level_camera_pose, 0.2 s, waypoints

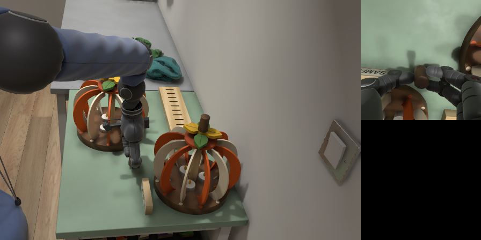R -46 780 885, 8 100 2, -23 -1 97, 19, tips 0 -23 158, 15 19 160, -15 19 160. Base. Camera 830, 8 57 82, 99 -13 0
R488695471508600502477499597019t500500500i500500500m500500500 B500500500

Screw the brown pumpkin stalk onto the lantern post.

R488683471507600503473499596004t500504499i500496498m500495498
